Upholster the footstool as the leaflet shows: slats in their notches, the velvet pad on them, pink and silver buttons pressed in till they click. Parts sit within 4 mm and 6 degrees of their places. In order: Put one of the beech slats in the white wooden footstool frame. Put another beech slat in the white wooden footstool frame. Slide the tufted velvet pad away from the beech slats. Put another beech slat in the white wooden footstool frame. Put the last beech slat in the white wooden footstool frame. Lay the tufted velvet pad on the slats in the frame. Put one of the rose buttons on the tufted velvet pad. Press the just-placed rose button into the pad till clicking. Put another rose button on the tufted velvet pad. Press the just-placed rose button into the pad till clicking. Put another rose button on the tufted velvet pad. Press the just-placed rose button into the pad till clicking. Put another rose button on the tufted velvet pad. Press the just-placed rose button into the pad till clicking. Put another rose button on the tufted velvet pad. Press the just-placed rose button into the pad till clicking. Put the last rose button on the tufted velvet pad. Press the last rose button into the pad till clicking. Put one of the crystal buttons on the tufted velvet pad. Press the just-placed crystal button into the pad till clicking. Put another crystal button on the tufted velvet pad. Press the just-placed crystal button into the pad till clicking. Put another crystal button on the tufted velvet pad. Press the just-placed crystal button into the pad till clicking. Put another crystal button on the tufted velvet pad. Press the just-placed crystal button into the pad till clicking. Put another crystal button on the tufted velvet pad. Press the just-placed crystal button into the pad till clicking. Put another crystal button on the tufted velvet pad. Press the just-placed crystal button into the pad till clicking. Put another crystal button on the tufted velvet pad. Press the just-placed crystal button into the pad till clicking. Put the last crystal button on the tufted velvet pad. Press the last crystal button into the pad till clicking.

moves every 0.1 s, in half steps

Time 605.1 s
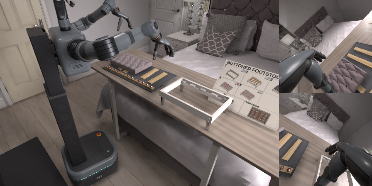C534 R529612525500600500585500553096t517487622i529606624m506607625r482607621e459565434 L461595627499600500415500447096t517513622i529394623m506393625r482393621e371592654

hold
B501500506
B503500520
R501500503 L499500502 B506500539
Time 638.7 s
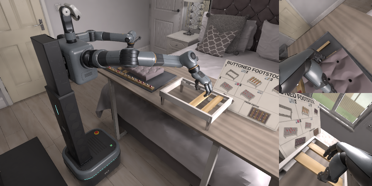C534 R588650481508599507572499430053t517512624i527581625m506581624r484581621e482587460 L476667642531590470565457438096t517513622i529395624m506393624r482393621e386614645

L549502458m500502501e547496471
L549500458e547494468
L550498456e544498464
L547498457e546498463
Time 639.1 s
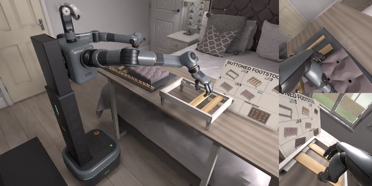C534 R589650482508599507572499430053t517512624i527581625m506581624r484581621e482587460 L487668633531590469565456438096t517513622i529395624m506392625r482392621e397614637

L547498457501500498500e544492462
L541498462m500503501e538496463
L529496474i500501500e528500471
L507494493i500500499r500502500e507498493
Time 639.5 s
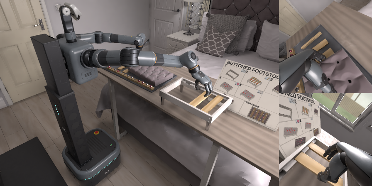C534 R589650481508599507572499430053t517512624i527581625m506581624r484581621e482587460 L494668626532590470565456438096t517513622i529395624m506393625r482392621e405613629

L488492511m500503500r500501500e489494514
L480476520m500501500e481492521
L481456519m500498499e485482519
L487440513
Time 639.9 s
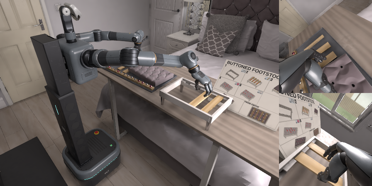C534 R588650481508599507572499430053t517512624i527581625m506581624r484581621e482587460 L491661630532590470565456438096t517513622i529399625m506394625r482393621e402611633

L491434506
L494440506
L495456504e496470502
L498474503e500470500
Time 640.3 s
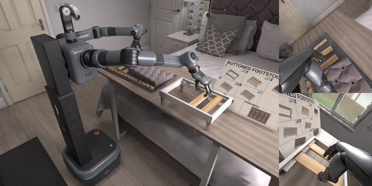C534 R589650481508599507572499430053t517512624i527581625m506581624r484581621e482587460 L490649630532590470565456438096t517513622i529399625m506393624r482393621e401605634

Le497480501
hold
hold
hold
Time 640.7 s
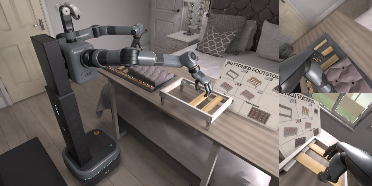C534 R589650481508599507572499430053t517512624i527581625m506581624r484581621e482587460 L490649631532590470565456438096t517513622i529399625m506393624r482393621e401602634

hold
R486498517 L485498509
R472500536 L467494522
R454500556 L447490535e449476538
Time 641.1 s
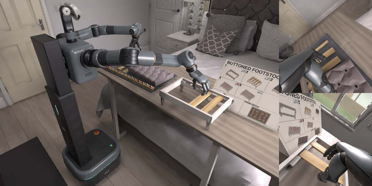C534 R585651487508599507572499430053t517512624i527581625m506581624r484581621e481586460 L485648633532590470565456438096t517513622i529399625m506393624r482393621e398602637

R444498568 L432486542e438470544
R438498577499500502500 L422482547504504505500e432468539
R437500583 L417482551507506507500e426458533
R436504585 L417484551509508508500e427468529
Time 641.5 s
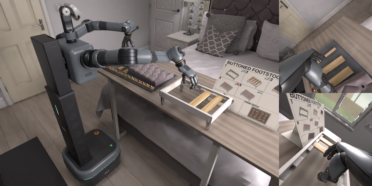C534 R573650502508599507572499430053t517512624i527581625m506581624r484581621e480585459 L470645643530591473564460435096t517513622i529399625m506393624r482393621e382594646

R434504584 L417482551508510510500e431470522
R433502585 L416482553510510511500e431464515
R436502585 L417482551512510510500e431468510
R437502583 L417482551512512510500e430480509
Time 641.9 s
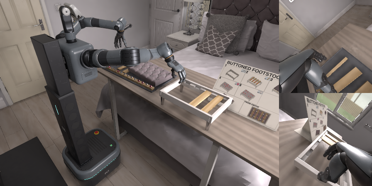C534 R557651523508599507572499430053t517512624i527581625m506581624r484581621e483587461 L449641656520596479561471426096t517513622i529399625m506393624r482393621e366587650

R437504583 L417482551512512510500e429486507
R437506583498502503500 L417484551514512511500
R437506583 L417484551514512511500
R436508585 L417484551511510512500
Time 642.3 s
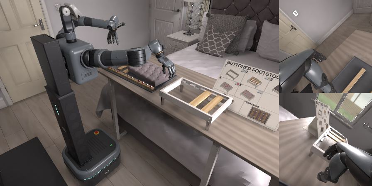C534 R543652542507600506571499430053t517512624i527581625m506581624r484581621e490590469 L430637668511599488555484418096t517513622i529399625m506393624r482393621e349585651

R437510583e535518556 L417482551511510512500
R437510583e534516562 L417482551512510510500
R437510583e532518568 L415484550511510509500
R435510582 L415484550509510508500
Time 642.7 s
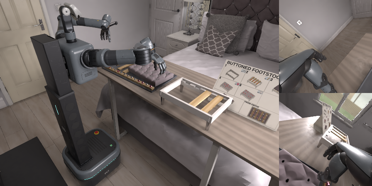C534 R528654560507600506571499430053t517512624i527581625m506581624r484581621e498594483 L411633680503600495549494413096t517513622i529399625m506393624r482393621e333584648

R437508583 L417484551510508507500
R437510583499500502500e519516589 L418484549507504504500
R437512583499502502500e512502591 L423484545504502505500
R436510585e503482595 L436488540
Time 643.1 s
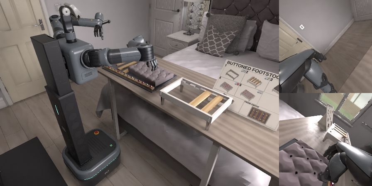C534 R514657579507600506570499429053t517512624i527581625m506581624r484581621e502598502 L394630690500600500546500411096t517513622i529399625m506393624r482393621e319584643

R436510585e492464600 L452492531
R438508581e481458602 L473496516
R438508581501500503500e471458603
R438510581e461456601 L500498500
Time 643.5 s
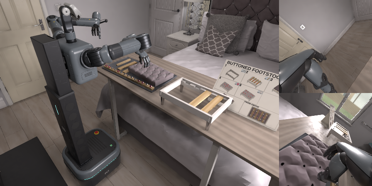C534 R500659598506600505570500429053t517512624i527581625m506581624r484581621e499589525 L389629693500600500546500411096t517513622i529399625m506393624r482393621e314584640

R437510583e451460602
R437508583500500500500e440464600
R437508583500502500500e434476595
R437508583e434494588
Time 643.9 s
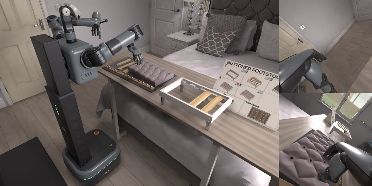C534 R486661617506600505570499428053t517512624i527581625m506581624r484581621e486582548 L389629694500600500547500411096t517513622i529399625m506393624r482393621e314584640

R438510584e428502582
R438512584e422512580
R437514583e423528572
R438518581e423542564
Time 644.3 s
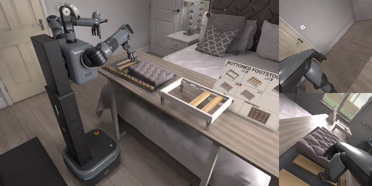C534 R472664635506600505570500428053t517512624i527581625m506581624r484581621e469585565 L389629694500600500547500411096t517513622i529399625m506393624r482393621e314584640

R445524574
R461534553
R479538529 L501500498
R492526512
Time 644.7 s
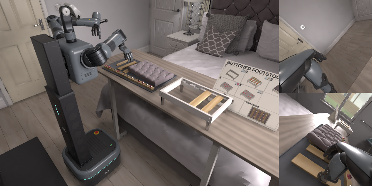C534 R464671645505600505570500428053t517512624i527581625m506581624r484581621e455597575 L389629694500600500547500411096t517513622i529399625m506393624r482393621e314584640

hold
R501502498
hold
hold
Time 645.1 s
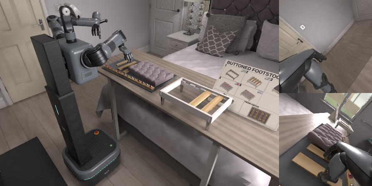C534 R464672645505600505570500428053t517512624i527581625m506581624r484581621e455598575 L389629693500600500547500411096t517513622i529399625m506393624r482393621e314584640

R499514502
R498530503
R497540505
R498544503
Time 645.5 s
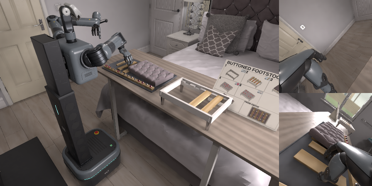C534 R463679646505600505570500428053t517512624i527581625m506581624r484581621e453602576 L389629694500600500547500411096t517513622i529399625m506393624r482393621e314584640

R499540502
R500530500
R500514500
hold
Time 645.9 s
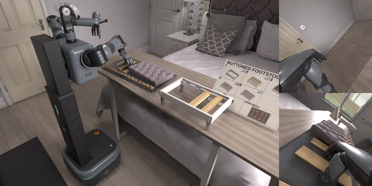C534 R463683646506600505570500428052t517512624i527581625m506581624r484581621e451607577 L389629693500600500547500411096t517513622i529399625m506393624r482393621e314584640

hold
R498504499502498501500
Rm500500501
hold
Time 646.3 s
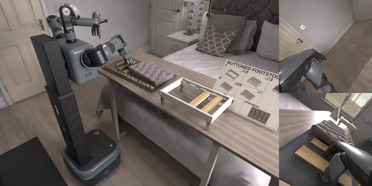C534 R463683646506600506570500429052t517512624i527581625m506581624r484581621e452606576 L389629693500600500547500411096t517513622i529399625m506393624r482393621e314584640

Rt500504500i500497500m500498501r500497500
Rt500510500i499492500m500493501r501492500
Rt500512500i499488500m500488500r501488500
Rt500503500i500496500m500494500r500495500
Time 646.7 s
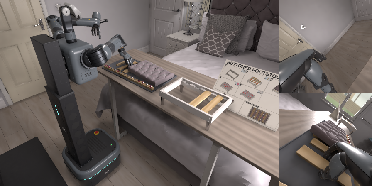C534 R464683646506600505570500429039t517520624i526573625m506576625r485573621e452606576 L389629693500600500546500411096t517513622i529399625m506393624r482393621e314584640

R496506502t500507499i500497499m500497499r500498500
Rt502523494i499489497m500498499r500497499
Rt504537487i498480494m500492498r500494499
Rt504537486i498478494m500490498
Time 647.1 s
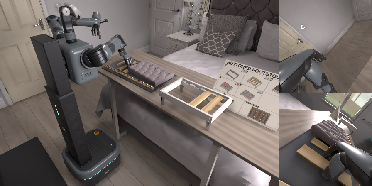C534 R463683646506600505570500429034t517523623i526574625m506575624r485573621e452606576 L389629693500600500547500411096t517513622i529399625m506393624r482393621e314584640

Rt504538485i498474492m500488497
Rm500488497r501493499
R499500502t505538484i498474492
R497488501
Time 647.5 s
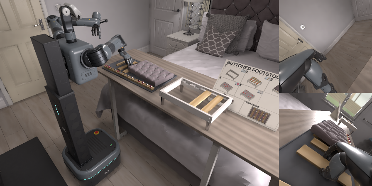C534 R463683646505600506570500429033t517523623i526573625m506574624r485573621e452606577 L389629693500600500547500411096t517513622i529399625m506393624r482393621e314584640

R498470499t505537486i498475493m500490498
R505444492t504535487i498476493
R514428483t504533488i498478494m500491498
R529428462t504531490i498480495m500492498
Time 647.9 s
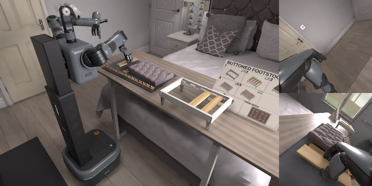C534 R465671644505600506571500429034t517523623i526573625m506573625r485573621e457598574 L389629694500600500547500412096t517513622i529399625m506393624r482393621e314584640

R546438437t503528491i498481495m500493498r500494499e563414455
R557454423497502501500t503526492i499482495m500494498e560414444 L503500499
R562468416t502525493i499483496e562436438
R560480415e560452434
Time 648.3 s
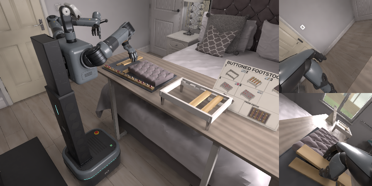C534 R477662627506600506570500429034t517522623i526573625m506573624r485572621e471581562 L389629694500600500547500411096t517513622i529399625m506393624r482393621e314584640

R562486416496500500500t503528491i499482495 L498500499
R562488416t503530490i499481495
R563488414496500500500t503533488i498480494m500493498r500494498
R563488414496500500500t504536487i498478494m500492498
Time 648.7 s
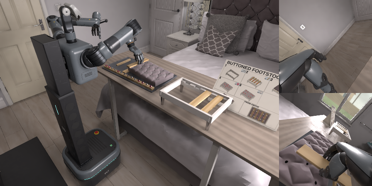C534 R491659609506600504570498429034t517522623i526573625m506573624r485572621e483574546 L389629694500600500547500411096t517513622i529399625m506393624r482393621e314584640

R562490416494502498500t504537486i498477493e532476428
R562492416e527480429
R559490417497500498500t504535487i498478494e524484425
R560490415495500497500t503534488i498479494e523492420
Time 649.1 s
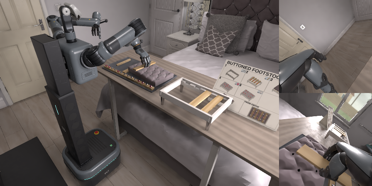C534 R505657590508600501570495429034t517523623i526573625m506573624r485572621e490569529 L389629694500600500547500411096t517513622i529399625m506393624r482393621e314584640

R560490418t503532488m500493498r500495499e523504420
R560492418496500500500t503531490i498480495
R560492418494500498500t503530490i498481495m500494499
R560490418
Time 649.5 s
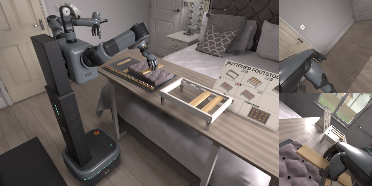C534 R519655571509600497570492429034t517522623i526573625m506573625r485572621e494570510 L389629693500600500547500411096t517513622i529399625m506393624r482393621e314584640

R560490418497500498500t503529491
R560490418497500498500t503528491i499482495
R562492419495500497500
R561492420e493532422
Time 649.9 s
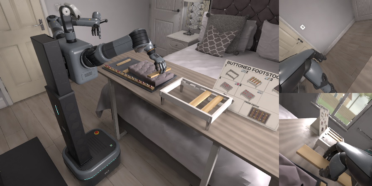C534 R533653552510599495570489430034t517522623i526573625m506573625r485572621e494574491 L389629693500600500547500411096t517513622i529399625m506393624r482393621e314584640

R562492419497500498500
R562490419497500498500
R560490418495500497500
R562490416
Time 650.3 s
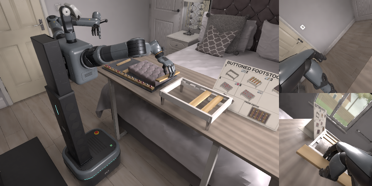C534 R547650534512599492570486430034t517522623i526573625m506573625r485572621e490580475 L389629693500600500547500411096t517513622i529399625m506393624r482393621e314584640

R563490417498500496500
R562490419497500498500
R562490419497500498500
R562490419
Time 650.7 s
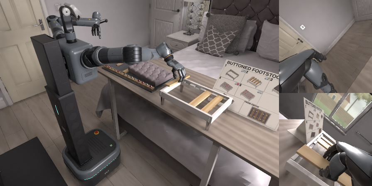C534 R561648515512599490570484430034t517522623i526573625m506573625r485572621e485585465 L389629693500600500547500411096t517513622i529399625m506393624r482393621e314584640

R560492418499500497500
R559496419
R555502426
R543514444
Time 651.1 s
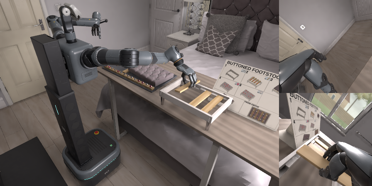C534 R573648498513599490570484430034t517522623i526573625m506573625r485572621e482587460 L389629693500600500547500411096t517513622i529399625m506393624r482393621e314584640

R526524467
R510520488
hold
R499500502498500499500
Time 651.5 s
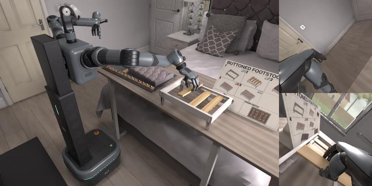C534 R576652495513599490570483430034t517522623i526573625m506573625r485572621e482588460 L389629693500600500547500411096t517513622i529399625m506393624r482393621e314584640

hold
hold
hold
R496502502500496500500
R492506505501494498500
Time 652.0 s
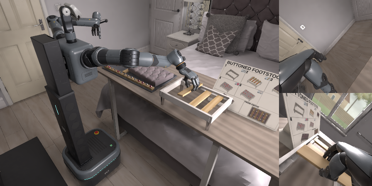C534 R575652495513598489571483431034t517522623i526573625m506573625r485572621e482588460 L389629693500600500547500411096t517513622i529399625m506393624r482393621e314584640

R493508503501496498500
R497508501500498500500
R500510500
R502510501
